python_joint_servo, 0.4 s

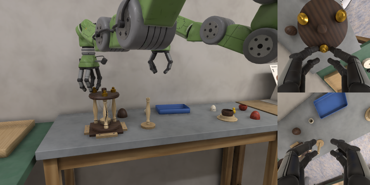R joints 0 2 97 16 117 152 -100, 543 -194 262, 0 0 -100, -80 -60 0, 37, tips 18 -27 147, 18 26 147, -18 26 147, -18 -26 147. L joints -7 40 37 28 50 -134 -2, 663 128 192, 0 0 -100, -52 86 0, 28, tips 18 22 147, 18 -22 147, -18 -19 146, -18 19 146. Torso joints 821. Base. Camera -131 440 334, 79 -58 -20, -60 -80 -1
right.servo_j([-0.007, 0.030, 1.694, 0.277, 2.036, 2.653, -1.742])
right.gripper.move(0.037)
right.move_thumb(0.018, -0.027, 0.147)
right.move_index(0.018, 0.026, 0.147)
right.move_middle(-0.018, 0.026, 0.147)
right.move_ring(-0.018, -0.026, 0.147)
left.servo_j([-0.118, 0.698, 0.653, 0.496, 0.868, -2.337, -0.042])
left.gripper.move(0.028)
left.move_thumb(0.018, 0.022, 0.147)
left.move_index(0.018, -0.022, 0.147)
left.move_middle(-0.018, -0.019, 0.146)
left.move_ring(-0.018, 0.019, 0.146)
torso.move(0.821)
base.move(0.000, 0.000, 0.000)

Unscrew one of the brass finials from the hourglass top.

right.servo_j([-0.007, 0.032, 1.696, 0.275, 2.033, 2.658, -1.745])
left.servo_j([-0.145, 0.754, 0.495, 0.627, 0.908, -2.398, -0.866])
left.gripper.move(0.018)
left.move_thumb(0.018, 0.016, 0.147)
left.move_index(0.018, -0.017, 0.147)
left.move_middle(-0.018, -0.016, 0.147)
left.move_ring(-0.018, 0.015, 0.147)
torso.move(0.820)
